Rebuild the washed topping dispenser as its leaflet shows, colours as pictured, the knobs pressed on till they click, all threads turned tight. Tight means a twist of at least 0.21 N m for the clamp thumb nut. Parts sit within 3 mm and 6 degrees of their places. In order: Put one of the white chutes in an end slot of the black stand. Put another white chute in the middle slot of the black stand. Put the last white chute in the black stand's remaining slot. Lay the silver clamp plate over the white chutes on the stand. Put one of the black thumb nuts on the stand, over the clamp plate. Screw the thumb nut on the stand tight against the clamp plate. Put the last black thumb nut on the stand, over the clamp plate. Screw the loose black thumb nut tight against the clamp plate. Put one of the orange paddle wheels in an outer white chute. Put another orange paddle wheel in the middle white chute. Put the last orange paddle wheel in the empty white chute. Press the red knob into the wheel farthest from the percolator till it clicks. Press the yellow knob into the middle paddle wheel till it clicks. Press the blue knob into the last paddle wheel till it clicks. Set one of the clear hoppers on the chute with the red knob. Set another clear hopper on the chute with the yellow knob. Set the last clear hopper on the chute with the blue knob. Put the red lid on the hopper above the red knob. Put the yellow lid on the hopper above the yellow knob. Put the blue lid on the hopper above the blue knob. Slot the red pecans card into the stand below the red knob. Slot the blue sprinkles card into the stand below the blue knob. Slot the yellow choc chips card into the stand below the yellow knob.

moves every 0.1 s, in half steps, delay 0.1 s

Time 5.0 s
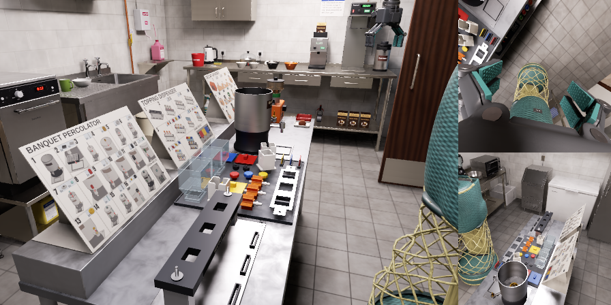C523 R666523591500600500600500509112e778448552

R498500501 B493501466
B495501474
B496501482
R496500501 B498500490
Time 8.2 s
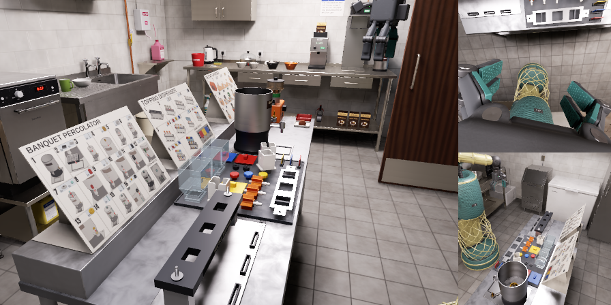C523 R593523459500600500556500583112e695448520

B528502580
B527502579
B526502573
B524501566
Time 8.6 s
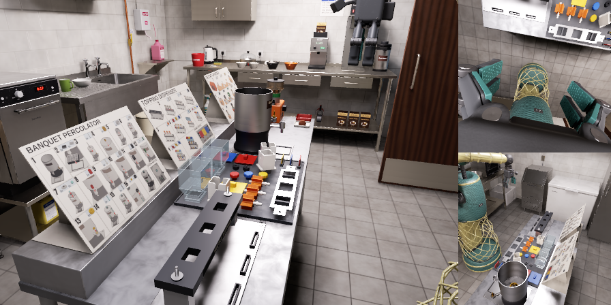C523 R575523435500600500536499593112e661448518

B520501557
B517501548
B513500537
R502500501 B508500523
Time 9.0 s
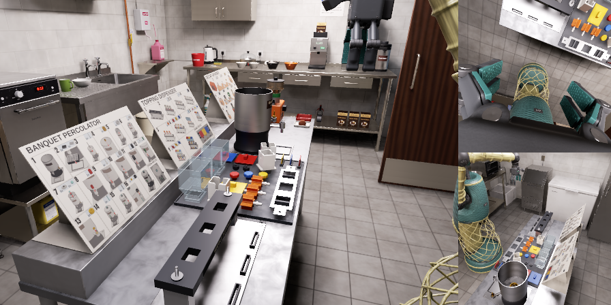C523 R567523417500600501523499597112e640448512

R503498503
R505496505
R503498503
hold
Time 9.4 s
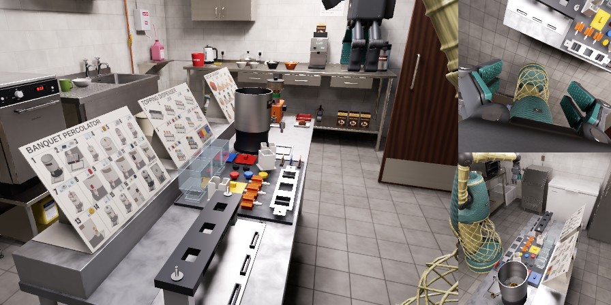C523 R567522416500600500521500598112e637448512

hold
hold
hold
hold
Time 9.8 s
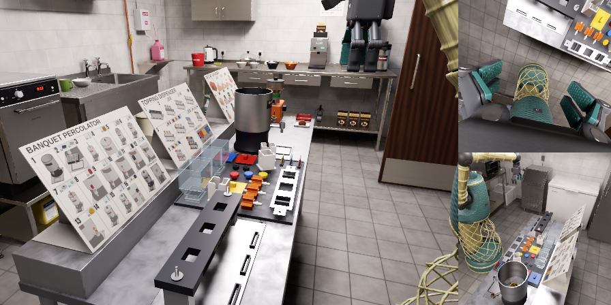C523 R567522416500600500521500598112e638448512

hold
hold
R499508510500500500468
R498516524500498500500
R493528542500496500500
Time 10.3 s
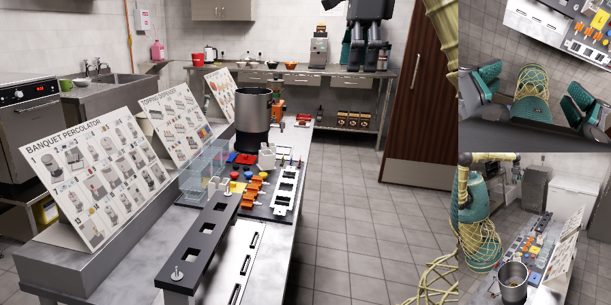C523 R566524418500600501521499598100e638449514

R490536553500494500500
R487546569500494500500e496526559
R488556582500494500500e497532570
R486560589500492500500e501534571
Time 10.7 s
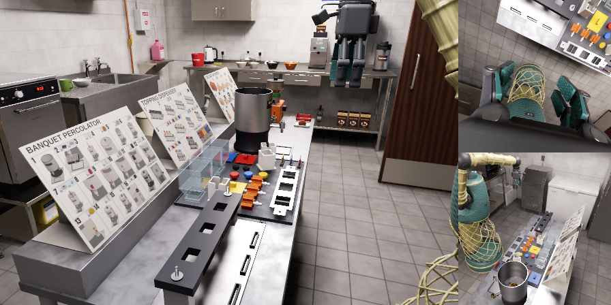C523 R564531428500600500517500598080e638452521

R485560591500492500500e502534569
R485560591500492500500e504536569
R485562591502492501500e504538568
R485562591502492501500e505542564
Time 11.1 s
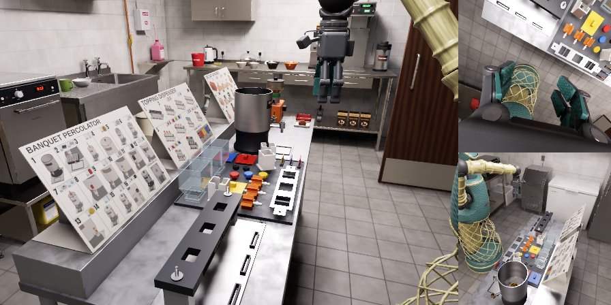C523 R561546450500600500511500599080e638462541

R485562591500492500500e508542562
R486562589500492500500e510542561
R486562589502492501500e509544558
R485562591502492501500e511546557
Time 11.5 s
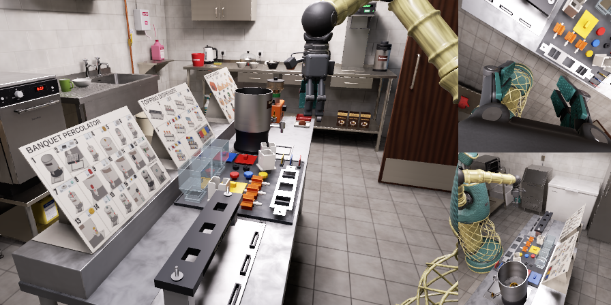C523 R558559470500600499504500600080e640472554

R485562591502492501500e512546555
R485560591502492501500e514546554
R485562591502492501500e515546552
R485562591500492500500e515548550
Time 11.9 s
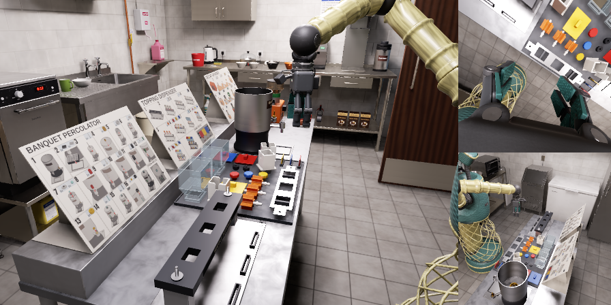C523 R555571487500600500499500600080e642480564

R486560589500492500500e515546545
R485562591502492501500e515548544
R485562591501492502500e516548542
R483562591501492502500e514548539
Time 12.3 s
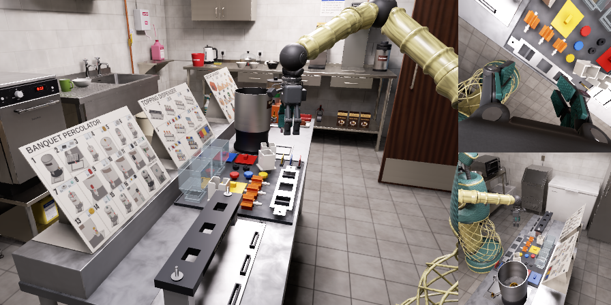C523 R551587510501600500492500600080e646493576

R485560591502492501500e513546535
R486562589502492501500e512546530
R486560589502492501500e513544528
R484560589502492501500e509544527
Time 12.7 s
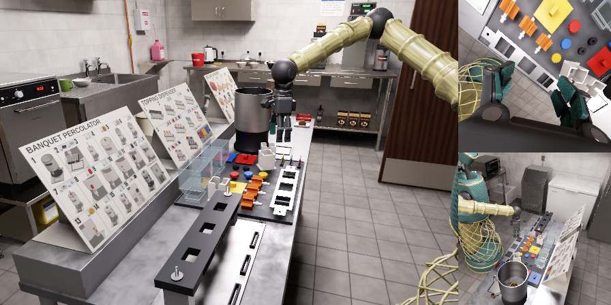C523 R548599527500600500486500599080e648501582

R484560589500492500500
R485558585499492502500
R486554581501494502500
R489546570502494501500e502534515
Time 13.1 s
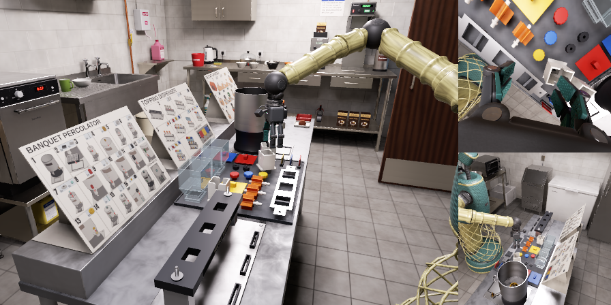C523 R545613549500600499480501598080e650512588

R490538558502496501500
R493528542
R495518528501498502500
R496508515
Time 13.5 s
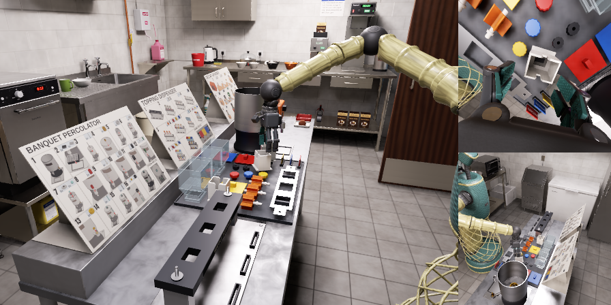C523 R543621560500600499477501597080e650517590

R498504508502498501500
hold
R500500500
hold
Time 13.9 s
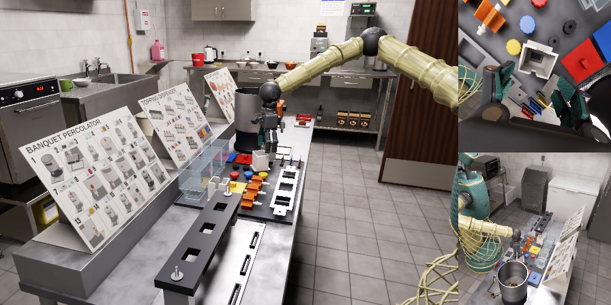C523 R542622562500600500476500597080e649517590

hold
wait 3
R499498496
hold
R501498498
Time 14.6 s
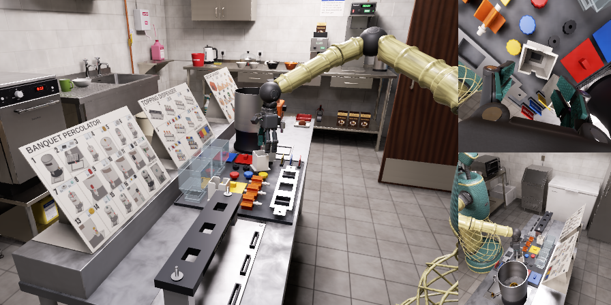C523 R542622562500600500476500597080e649517590

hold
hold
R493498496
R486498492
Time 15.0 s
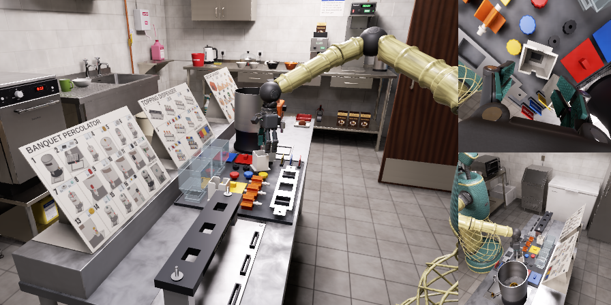C523 R542622562500600500476500597080e649517590

R482498491
R480500490
R480500490
R480498490
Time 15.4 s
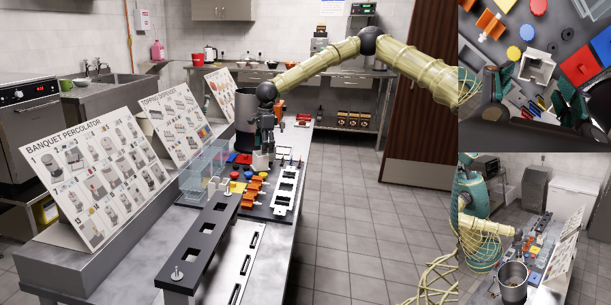C523 R538622560500600500476500597080e644516588

R486498492
R493498496e496508501
Re499508502
R500500500
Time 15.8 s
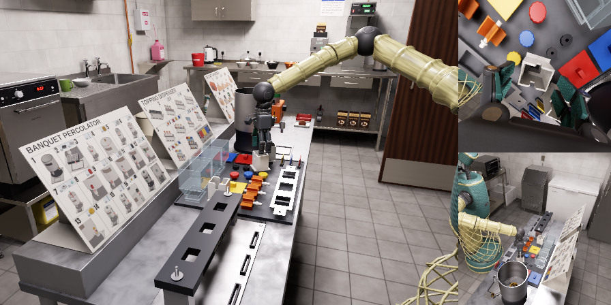C523 R536622559500600500476500597080e643517587

hold
hold
R500516500
R499534502
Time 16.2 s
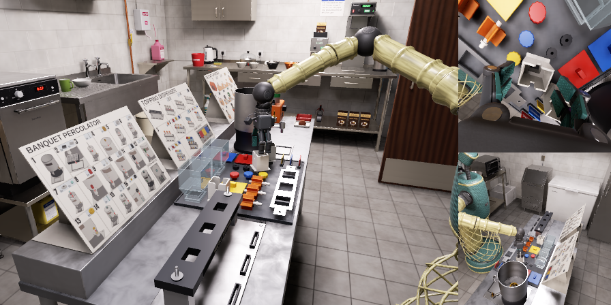C523 R535623559500600500476500597080e642517587

R499542502
R500538500
R501526498
R501516496
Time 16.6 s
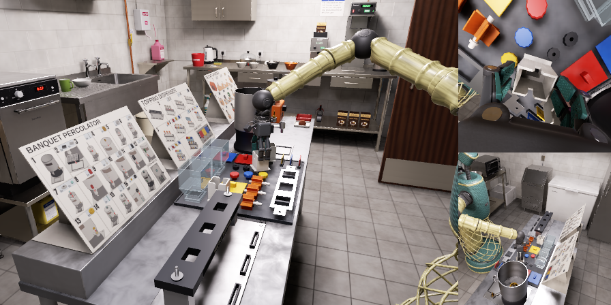C523 R535631560500600500476500597080e640520587

R501506498
hold
hold
R501498498500500500474
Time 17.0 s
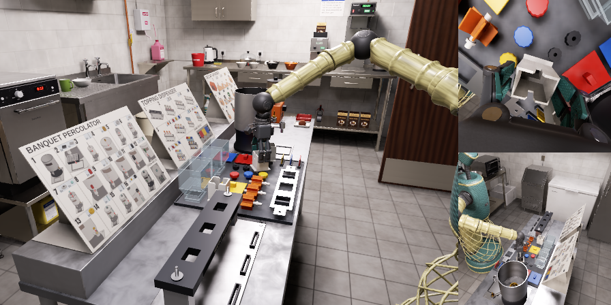C523 R535632560500600500476500597080e639520587

hold
hold
hold
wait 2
R500486500e505502504
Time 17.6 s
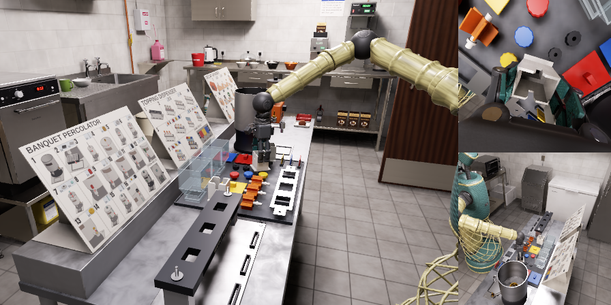C523 R536632560500600500476500597066e639520587

R500470500
R499452496
R498436491
R494422484500502500500e512472495
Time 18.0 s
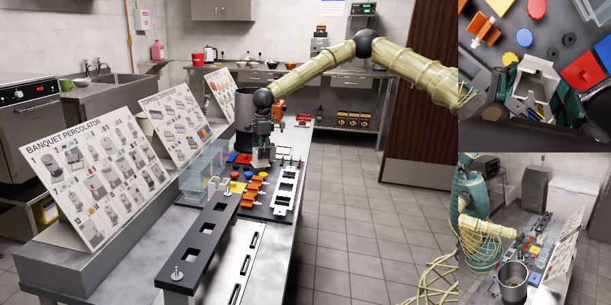C523 R535625559500600500476500597066e642517587

R492412475e508470492
R486418459501504498500e495464482
R479428440501506498500e480462474
R473444424500508500500
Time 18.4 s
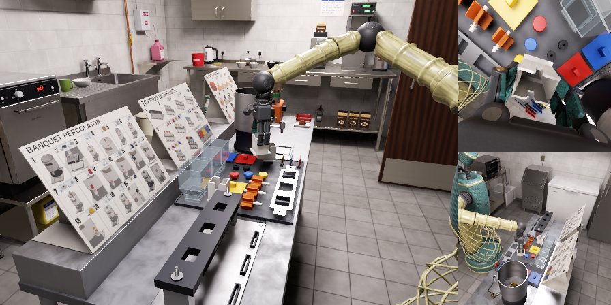C523 R533608553500600500478500598066e641509583

R470458413498508499500
R466472404500508500500e448472457
R465482401500508500500e444478454
R463488399500510500500e443478449
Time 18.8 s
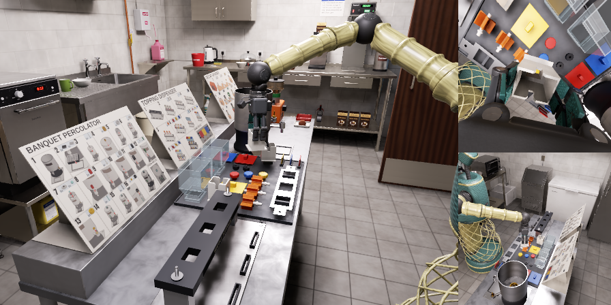C523 R526600534500600500484500599066e631503574

R464488397498510499500e443478445
R464488397498510501500e443480443
R463488399499510502500e445484443
R465488399500510500500e444484439
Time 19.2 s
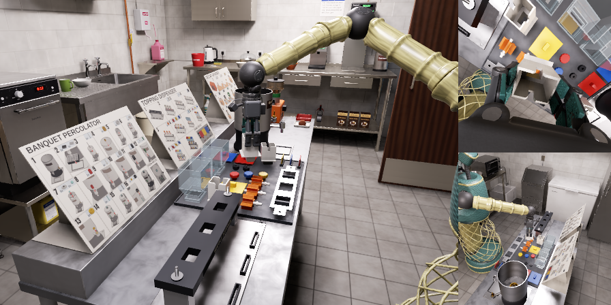C523 R519598512500600500492500600066e618498561

R466488397500508500500e445486435
R464488397499508502500e446488433
R465490399499510502500e448490432
R464488397500510500500e449492428
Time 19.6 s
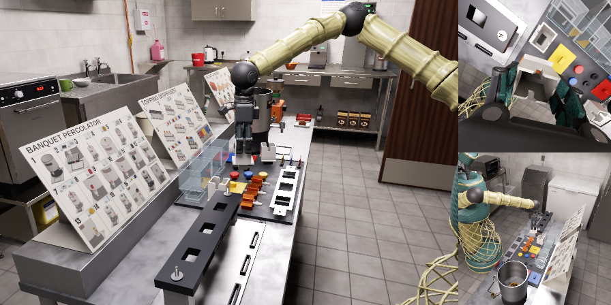C523 R511595490500600500499500600066e606495546

R463488399500508500500e452496427
R463488399499510502500e454496427
R465490399499510502500e456498426
R466488397500510500500e457500422
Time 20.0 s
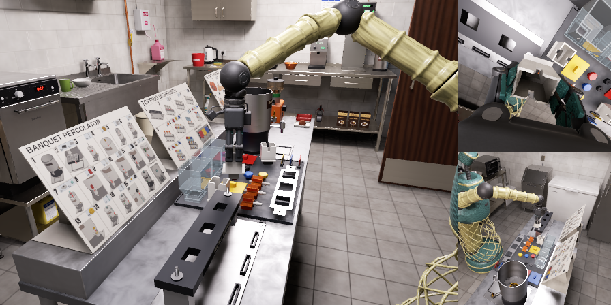C523 R503593468500600500506500600066e596495530

R466488397500510500500e458504418
R463488399499508502500e462506419
R465490399498508501500e464510420
R465490399499510502500e465512416
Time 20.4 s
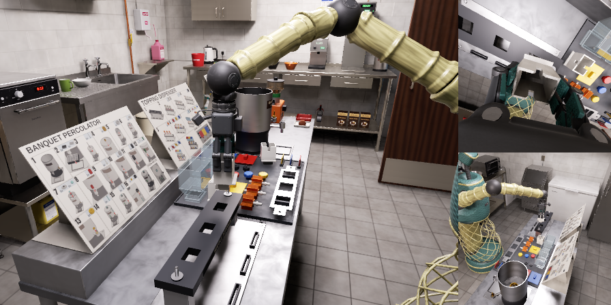C523 R496591446500600500513500599066e587496512

R464490397499510502500
R464490397499510502500
R465492399500510500500e471524409
R466500404500508500500e471532409
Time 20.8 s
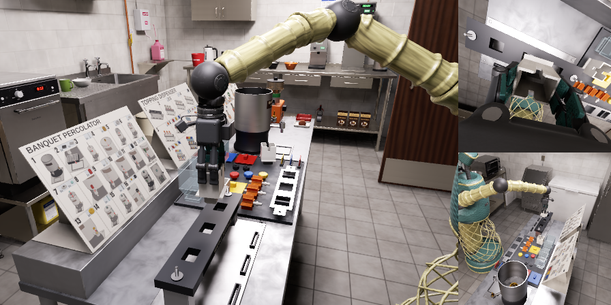C523 R488589424500600500521500598066e580500491

R465512408499508502500e474538412
R471524415499508502500e477542419
R476534429499506502500e479544432
R481546447499504502500
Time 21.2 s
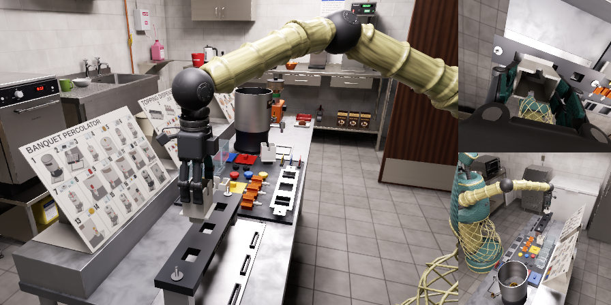C523 R481592405501600500527499596066e575510474

R485550463499504502500
R491544479
R496536491
R500522500
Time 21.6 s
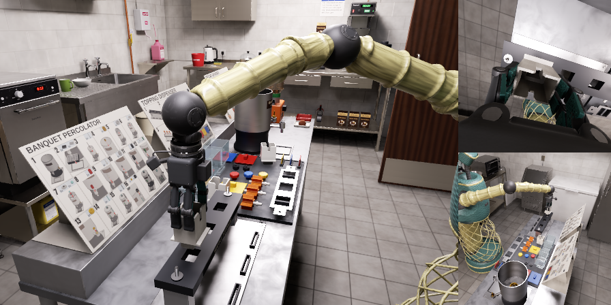C523 R479601398500600500529500596066e573516468

R502512501
hold
hold
hold
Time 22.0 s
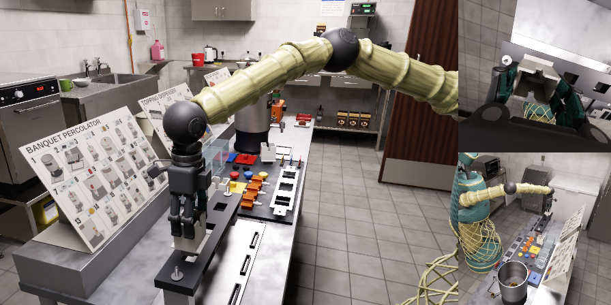C523 R479605397500600500529500596066e572517467

hold
hold
R500500500
R499500502
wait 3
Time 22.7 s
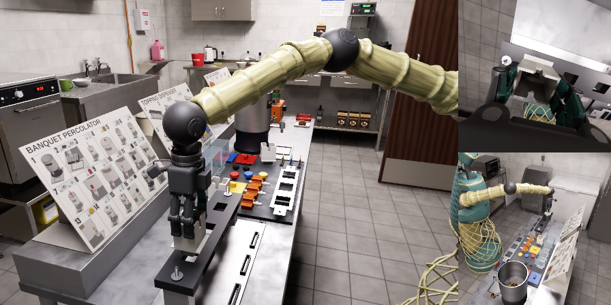C523 R479605398500600500529500596066e572517468

R500512500
R498524499
R498532499
R498532499e493522504
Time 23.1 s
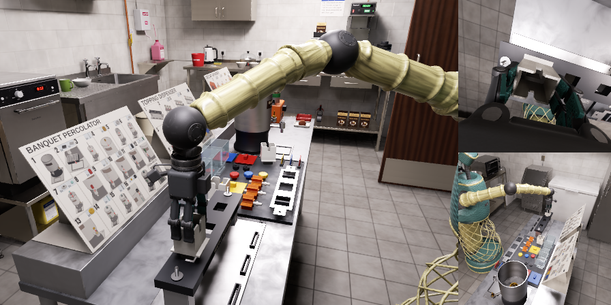C523 R478609397500600500529500596066e571519467

R499530502
R499522502
R499510502
hold
